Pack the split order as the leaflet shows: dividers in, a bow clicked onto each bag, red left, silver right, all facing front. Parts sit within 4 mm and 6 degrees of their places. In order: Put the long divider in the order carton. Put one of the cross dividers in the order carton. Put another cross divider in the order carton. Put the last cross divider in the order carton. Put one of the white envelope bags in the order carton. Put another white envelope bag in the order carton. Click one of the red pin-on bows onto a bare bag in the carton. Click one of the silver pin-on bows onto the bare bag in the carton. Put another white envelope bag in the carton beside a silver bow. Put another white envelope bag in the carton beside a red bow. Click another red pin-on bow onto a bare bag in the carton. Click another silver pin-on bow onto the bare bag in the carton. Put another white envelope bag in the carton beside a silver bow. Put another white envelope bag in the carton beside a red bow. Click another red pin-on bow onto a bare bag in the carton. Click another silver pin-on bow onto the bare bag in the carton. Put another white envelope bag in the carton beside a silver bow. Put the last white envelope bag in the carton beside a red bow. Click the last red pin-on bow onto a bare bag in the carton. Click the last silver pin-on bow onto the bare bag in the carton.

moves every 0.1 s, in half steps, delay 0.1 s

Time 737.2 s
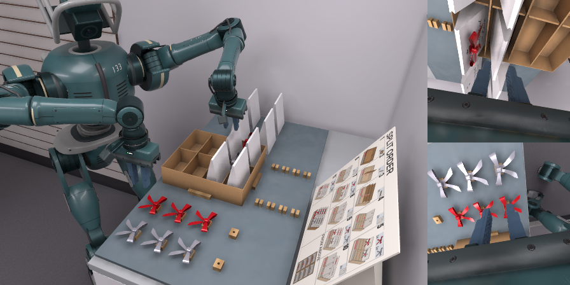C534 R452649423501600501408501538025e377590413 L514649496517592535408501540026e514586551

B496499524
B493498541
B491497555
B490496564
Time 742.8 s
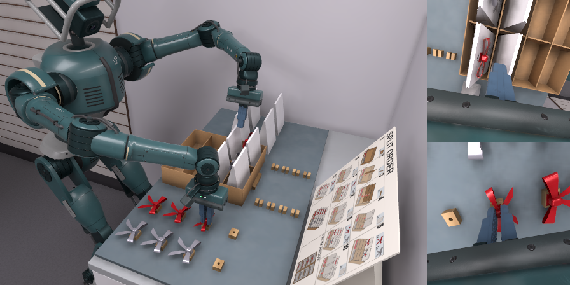C534 R496686425500600500408500538009e422614424 L522650499491597476407500538000e495595581

R500466500501502498500 L500514494498502499500
R499446504 L500520494
R492430519500500494500 L498530496
R484424537495500490500e469438478 L500538497
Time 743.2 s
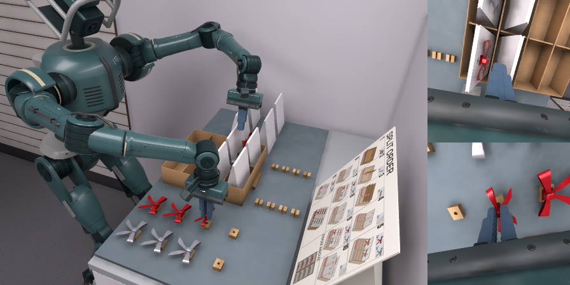C534 R496677425502600500408501539008e420608422 L522654498491597476408501539000e496597580

R475424560493500484500e460428476 L498540499499500502500
R468430580493500481500e457434479 L500538500
R463434592491500477500 L500534500500500500500
R462436597491500474500 L500526500
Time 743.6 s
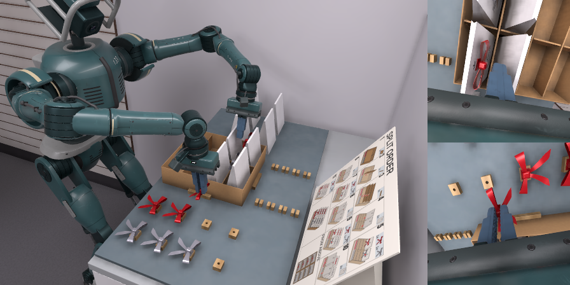C534 R491663437512599495409513538008e413597418 L522661498490596475408500539000e496600580

R462440599491500474500 L500514500
R467446600489500472500 L502504501
R482462601486500467500
R501482601483500459500
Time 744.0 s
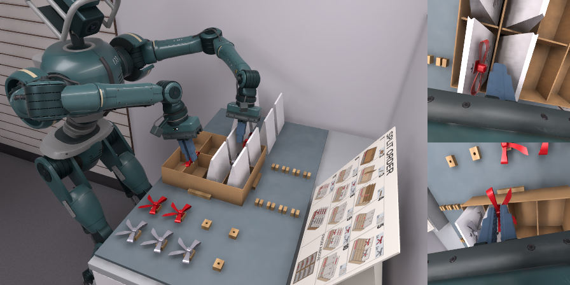C534 R483651458532594488413534537008e408585419 L522665498490596475408501539000e497602580

R525506600479500451500
R543524600477500444500 L500500500
R552534602476500439500
R553536604475500437500e595536642
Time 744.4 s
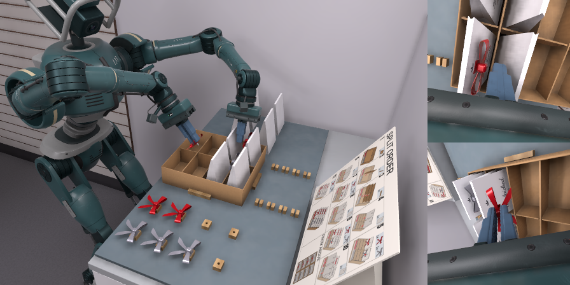C534 R487651479561575475431566529008e418579434 L522664498490596475408501539000e497602580

R553536601477500438500e585558650
R553532595477500441500e571592627
R547526574481500452500e551608585
R542522549486500464500e530590557
